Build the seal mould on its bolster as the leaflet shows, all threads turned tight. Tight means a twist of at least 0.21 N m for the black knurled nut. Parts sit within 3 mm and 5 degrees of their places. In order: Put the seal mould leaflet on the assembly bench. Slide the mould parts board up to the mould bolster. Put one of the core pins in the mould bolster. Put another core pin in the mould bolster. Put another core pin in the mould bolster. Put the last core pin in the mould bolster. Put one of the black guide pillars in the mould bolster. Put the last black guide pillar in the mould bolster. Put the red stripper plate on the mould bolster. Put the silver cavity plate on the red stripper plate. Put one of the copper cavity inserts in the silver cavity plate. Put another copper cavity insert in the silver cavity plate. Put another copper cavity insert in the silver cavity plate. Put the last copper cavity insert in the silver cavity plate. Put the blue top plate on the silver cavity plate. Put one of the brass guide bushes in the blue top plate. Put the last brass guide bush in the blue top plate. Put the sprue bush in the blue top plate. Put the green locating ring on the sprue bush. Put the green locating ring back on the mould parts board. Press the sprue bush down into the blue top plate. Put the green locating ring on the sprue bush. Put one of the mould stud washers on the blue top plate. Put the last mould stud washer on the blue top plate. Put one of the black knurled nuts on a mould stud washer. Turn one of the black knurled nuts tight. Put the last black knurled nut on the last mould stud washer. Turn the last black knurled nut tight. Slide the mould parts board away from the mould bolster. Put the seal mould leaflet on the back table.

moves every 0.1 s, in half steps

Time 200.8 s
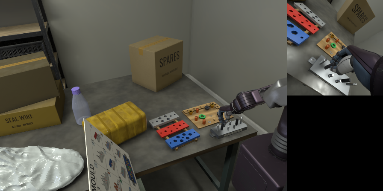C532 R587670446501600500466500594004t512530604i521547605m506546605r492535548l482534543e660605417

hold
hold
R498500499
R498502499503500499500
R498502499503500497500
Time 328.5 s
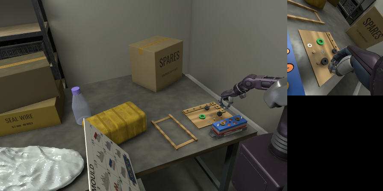C532 R601671479500600500424500565010t513527604i520551605m505550605r492535548l482535543e663616418

R489480427500538500500
R489480425498538499500r499501499
R489480425497538501500
R491480427499538502500e519490481
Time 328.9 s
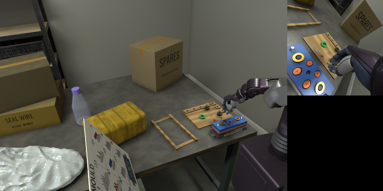C532 R599667464500600500444500583010t513527604i520551605m505549605r491536547l482535542e669608412

R490480429500538500500e515494486
R491486440498536499500
R491494453498530499500
R492504466500520500500
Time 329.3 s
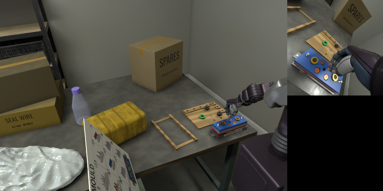C532 R598665452500600500464500593010t513527604i520551605m505549605r491536547l482535542e670606410

R496514475
R498514487
hold
hold
hold
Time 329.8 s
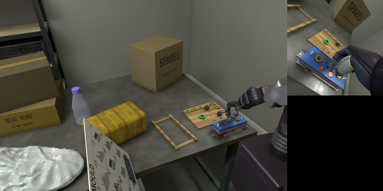C532 R598667450500600500466500594010t513527604i520551605m505549605r491536547l482535542e670607411

hold
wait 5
R499500497502500501500
R499502497
R499504497504500499500
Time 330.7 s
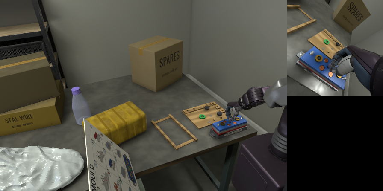C532 R598667450500600501466499594010t513527604i520551605m505549605r491536547l482535542e670607411

R499506497
R499508497
R498508499
hold
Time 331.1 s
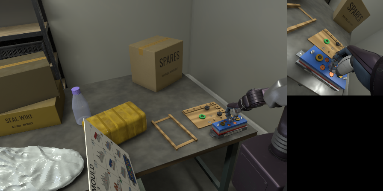C532 R598668450500600503466497594010t513527604i520551605m505549605r491536547l482535542e670608411

hold
R500498500
R501494498500496500500
R498492499500482500500
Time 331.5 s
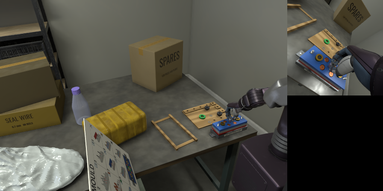C532 R598668450500600502464498593010t513527604i520551605m505549605r491536547l482535542e670608411

R498492499500464500500t499510497i499494498m500495498
R500494500500446500500e527504477
R500496500500432500500
R500498500500428500500t500512496i498493497m500494497
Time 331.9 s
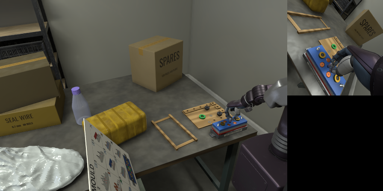C532 R598667450499600502430498571011t512527604i520551605m505549606r491536547l482535542e675609407

R499498502500430500500t501514495i498492497m500493496
R499498502502444501500t501516494i498491497m499492496
R498498499502462501500i499492497
R497498497500482500500
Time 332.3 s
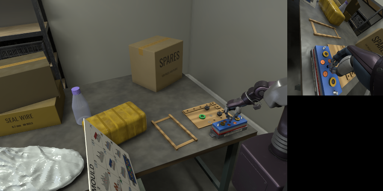C532 R598667450498600502410497543010t512528604i520551605m505549605r491536547l482535542e676611407

R499500497500494500500t502515495
hold
Rt502512496m500494497
hold
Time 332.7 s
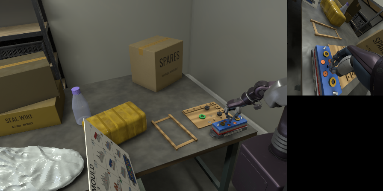C532 R598667450498600502409497542010t512527604i520551605m505549605r491536547l482535542e676612407

hold
hold
Rt501510497i498494498m501496498
hold
hold
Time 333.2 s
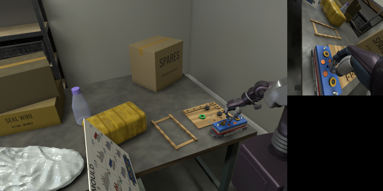C532 R598667450498600502409497542011t512527604i520551605m506549605r491536547l482535542e676612407

R496500499
R497504497499500497500
R497506497
R499506497
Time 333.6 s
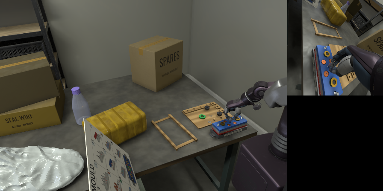C532 R598668450499600501409499542011t512527604i520551605m506549605r491536547l482535542e675612407

R498506499
R498506499
hold
Rt502513496i499493498m499495498
Rt502514495i499492497m499494497
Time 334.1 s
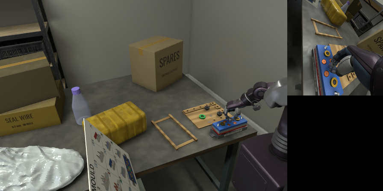C532 R598669450499600501409498542011t512527604i520551605m505549605r491536547l482535542e675612408

Rt503516495i498491497m499493498
Ri498491497
R499498497
R499490497m500493497e499490497
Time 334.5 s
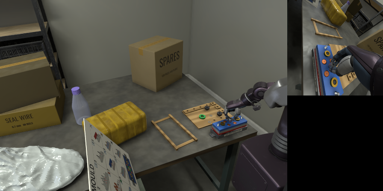C532 R598669450499600501409499542010t513527604i520551605m505549605r491536547l482535542e675612408

R498484499t502513496i499491497m500495497
Rt501510497i499493498m501496498
hold
hold
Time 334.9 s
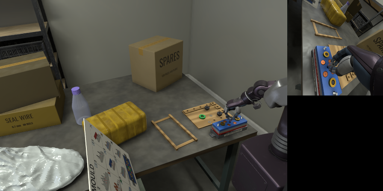C532 R598667450499600501409498542011t513527604i520551605m505549605r491536547l482535542e675611407

hold
hold
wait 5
R499502497502500501500
R500504500
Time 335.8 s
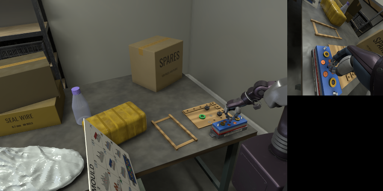C532 R598667450499600502409498542011t513527604i520551605m506549605r491536547l482535542e675611407

R500506500
R498506499
R499508497
R499506497
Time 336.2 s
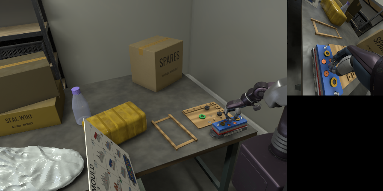C532 R598668450498600502409498542011t513527604i520551605m506549605r491536547l482535542e675611407

R499504497
hold
hold
R498504499
R498508499
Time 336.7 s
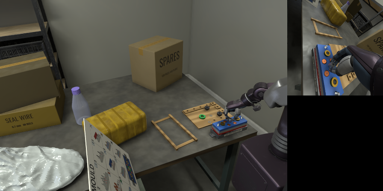C532 R598669450498600502409498542011t513527604i520551605m506549605r491536547l482535542e675612407

R499510497t501512496i498492497
R499512497t501513496i498491497m499495498
Rt501515495
Rt502516494i499490496m499494497
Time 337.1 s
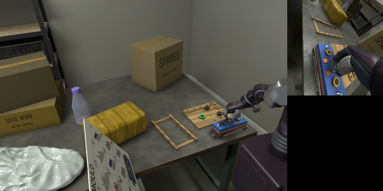C532 R598671450498600502409498542011t512527604i519551605m505549605r491536547l482535542e675612408

R498498499502500501500t501510497i499493497m500497499
hold
hold
Rt501505499i499496499m500498499
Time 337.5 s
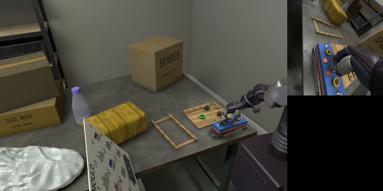C532 R598671450498600502409497542011t512527604i520551605m505549605r491536547l482535542e675613408

Rt500501500i501500500m500499500
Rt500498500i500502500m500502500
Rt500496500i500504500m500504500
Rt500494500i500507500m500509500r500500501l500500501
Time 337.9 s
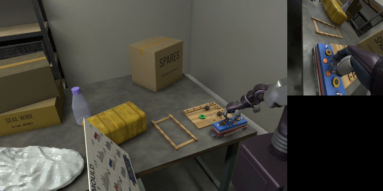C532 R598671450498600502409497542015t512524604i520553605m505551605r491536547l482535542e675613408

Ri500505500m500508500r501497503l500498504
Rt500498500r500498505l500499503
Rr500499503l501499505
Rr500500502
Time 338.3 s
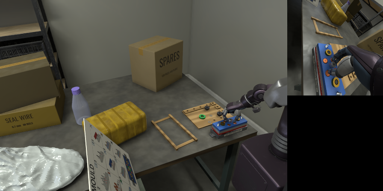C532 R598671450498600502409497542026t512520604i520558605m505559605r492534551l482534546e675613408

Rr500500502l500499503
Rl500499502
Rr500500502l500500501
Rt501500500r500500502
Rl500500501
R499488497r500500502
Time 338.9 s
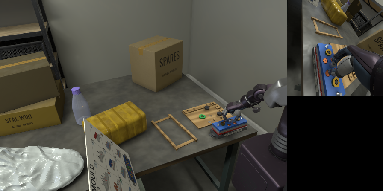C532 R598671450498600502409497542026t513520604i520558605m505559605r492534554l482533550e675613408

R498476499r500500501
R487476502498500499500
R477486505497500497500
R475496506
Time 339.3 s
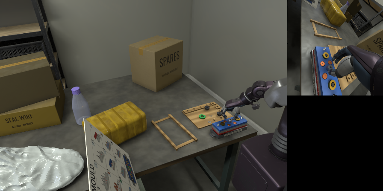C532 R596667451499600501409499542026t513520604i520558605m505559605r492534555l482533550e674611409

R477500505499500497500
R487504502498500499500
R494508500
R498510499
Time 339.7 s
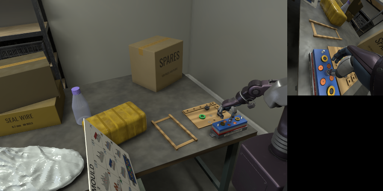C532 R593667452500600500409500542027t513520604i520558605m505559605r492534555l482533550e671610411

R500514500
R500514500
hold
hold
R500506500t499500501
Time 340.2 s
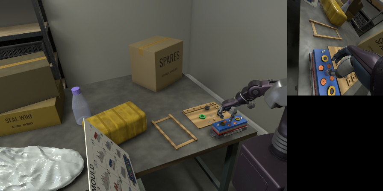C532 R593667452500600500409500542026t513520604i520558605m505559605r492534555l482533550e671610411

R500502500
R500500500
R500500500
hold
hold
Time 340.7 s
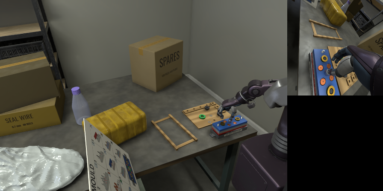C532 R593667452500600500409500542026t513520605i520558605m505559605r492534555l482533550e671610411

hold
Rt498500499
R498500499
hold
hold
R499498497t501500500
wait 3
R489494509500496500500t500499500i500501500m500501500e487492508
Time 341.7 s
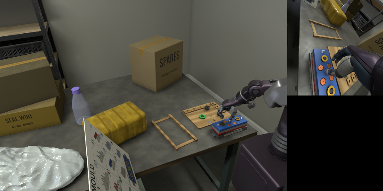C532 R593667452500600500409500542026t512520604i520558605m505559605r492534555l482533550e671610411

R478492522500492500500t500496500i500504500m500503500
R458506545501488498500
R444524561501482498500t500495500i500505500m500505500
R434536571500480500500
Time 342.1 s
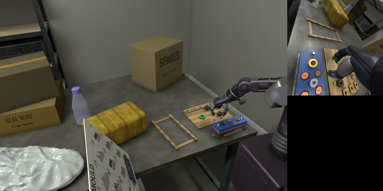C532 R584669462501600499405501532035t512516604i520563605m505563605r492534555l482533550e661611418

R436538571502480501500t501495500i500505500m500505500
R439536568502480501500
R447532558502482501500
R462528538502488501500e439532524
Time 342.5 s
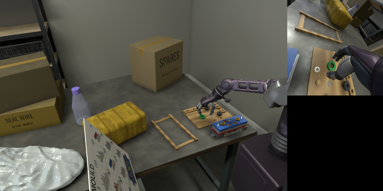C532 R572677475500600499402500519043t513512604i520567605m505567605r492534555l482533550e644621428

R478522520502494501500t500499500e465516511
R491512508
R497506503
hold
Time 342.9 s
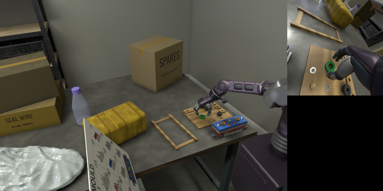C532 R571679477500600500402500518044t513511604i520567605m505567605r492534555l482533550e639624429

R498500499
hold
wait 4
R498510499
R497520501
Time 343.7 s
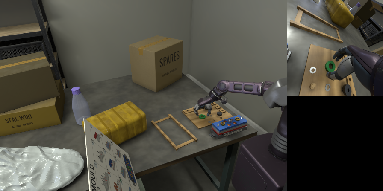C532 R570681478500600500402500518044t513511604i520567605m505567605r492534555l482533550e639624429

R497520501
R498512499
R499508497500498500500
hold
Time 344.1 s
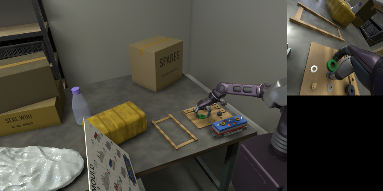C532 R570683478500600500402500517044t513511604i520567605m505567605r492534555l482533550e639627430

hold
hold
Rt500505500i500495500m500495500
hold
Rt500505500i500495500m500495500
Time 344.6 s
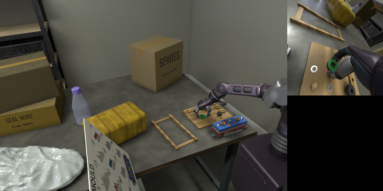C532 R570683478500600500401500517037t513514604i520563605m505564605r492534555l482533550e639627430

Rt500504500i500496500m500495500
Rt500504500i500496500m500495500
Rt500504500i500496500m500495500
Rt500505500i500496500m500495500
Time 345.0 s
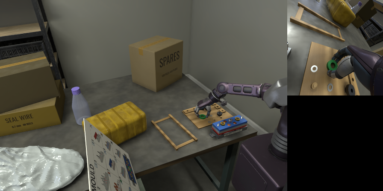C532 R570683478500600500401500517031t513516605i520559605m505559605r492534555l482533550e638627430

Rt499500500i500496500m501500500
Rt500508499i499498500m500497499l501500499
Rt501517496i499494498m500493497r500500498l501500498
Rt502524493i499491497m499490496
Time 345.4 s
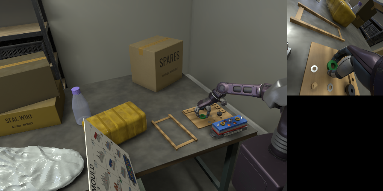C532 R570683478500600500401500517028t513517604i520557605m505558605r492534554l482533549e638627430

Rr500500497l501500498
Rt502523493i499490497m500488496l501500498
Rt502522494r500500498
Rr500500498l500500498
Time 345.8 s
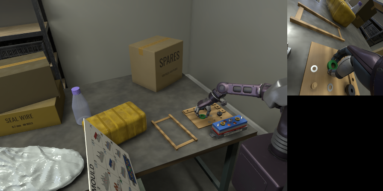C532 R570684478500600500402500517027t513518604i521557605m505558605r492533552l483533547e638627430

hold
Rr500500498l500500498
R499498497
R501482496i498491498r500500498l500501498
R504466493501502498500
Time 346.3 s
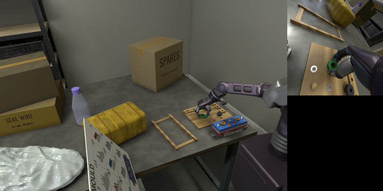C532 R570683478500600500401500517027t513518604i521557605m505558605r492533549l482533545e639626430

R512458483501512498500
R520462477500524500500r500501499l500501499
R527468471500532500500
R527476469500536500500e542442476
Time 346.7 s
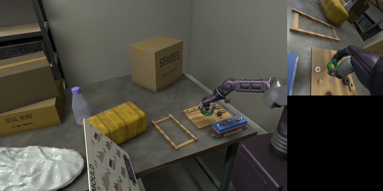C532 R575674473501600500406501534027t513519604i521557605m505558605r492534548l482534543e646618427

R528480465500536500500
R531480464500538500500i498490497r499501499
R534482463500538500500e535454470
R532482462497538501500e537466470
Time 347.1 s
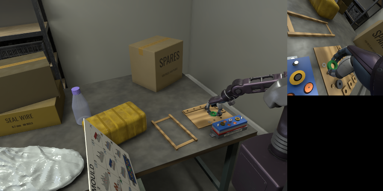C532 R582671466500600500419500558027t513518604i520557605m505558605r491535547l482535543e654606421

R532482462497538501500e540484473
R533482465500538500500e540496475
R533482465500538500500e542504476
R531482464500540500500e539508477
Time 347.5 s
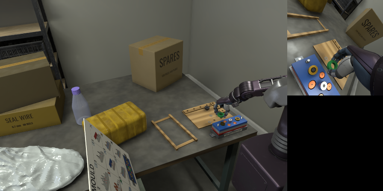C532 R588668460500600500434500575027t513518604i520557605m505558605r491535547l482535543e662604415

R531482464498540499500e532504479
R530484466498538499500
R525488470500534500500
R518494477501530498500
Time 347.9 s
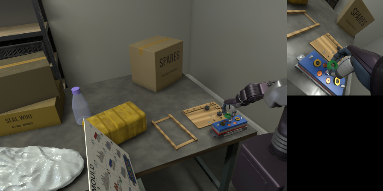C532 R595665452499600500460500592027t513518604i520557605m505558605r491535547l482535543e668605411

R515506482501520498500t501515496i499494498m499491497r500501500l500501500
R511514487
R507514492498502499500
hold
